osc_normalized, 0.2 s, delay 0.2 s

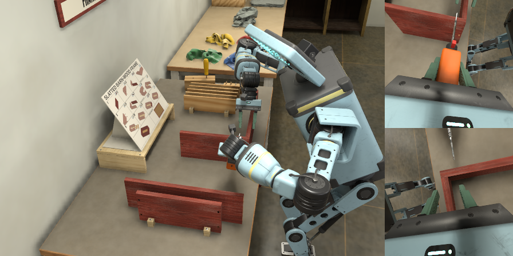R 346 -29 172, 5 43 -90, 99 -11 0, 49. L 404 218 192, -5 -71 -70, -99 14 -8, 42. Base. Camera 431 1433 1117, 9 -83 -55, -100 -9 -3

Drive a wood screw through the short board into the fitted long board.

[-0.008, 0.020, 0.000, -0.006, -0.003, -0.009, 0.10, 0.000, 0.006, -0.014, -0.020, 0.010, 0.002, 0.42, 0.000, 0.000, 0.000]
